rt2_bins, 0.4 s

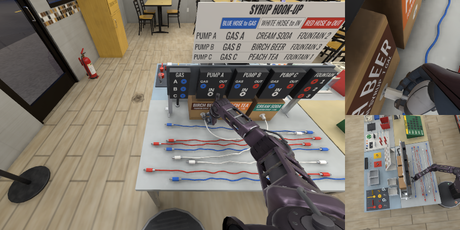R 601 -279 59, 54 53 -65, -17 -69 -70, 8, tips 10 31 103, 19 54 105, 4 48 104, -8 35 48, -18 34 43. Base. Head -9 49. Camera 120 -14 662, 66 -10 -75, -15 -99 0

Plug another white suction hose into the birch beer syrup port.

0 122 128 126 129 132 132 255 128 128 128 128 128 128 128 128 128 128 129 127 128 128 128 128 128 128 128 128
